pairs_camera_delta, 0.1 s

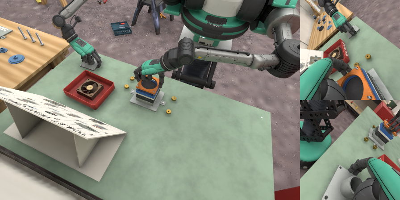R -311 -200 856, -7 61 79, 93 33 -17, 80, tips 15 -1 126, 24 93 125, 6 94 125, -10 40 62, -21 39 56. L 0 -77 678, -10 61 78, 92 35 -16, 79, tips 15 0 125, 23 -94 126, 6 -94 125, -10 -43 56, -22 -42 51. Camera 1421, 7 -60 -80

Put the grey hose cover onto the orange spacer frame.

R: position x=-1 y=-1 z=-1 rotation rx=+0.2 ry=+0.0 rz=+0.0 grip=-15 thumb thumb_x=+1 thumb_y=+18 thumb_z=+1 index index_x=-1 index_y=-12 index_z=+0 middle middle_x=+0 middle_y=-7 middle_z=+0 ring ring_x=+0 ring_y=+0 ring_z=-3 little little_x=+0 little_y=+0 little_z=-1 | L: position x=-1 y=+1 z=+1 rotation rx=+0.1 ry=-0.1 rz=+0.1 grip=-15 thumb thumb_x=+1 thumb_y=-22 thumb_z=+0 index index_x=-1 index_y=+13 index_z=+1 middle middle_x=+0 middle_y=+10 middle_z=-1 ring ring_x=+0 ring_y=+1 ring_z=+0 little little_x=+1 little_y=+1 little_z=+0
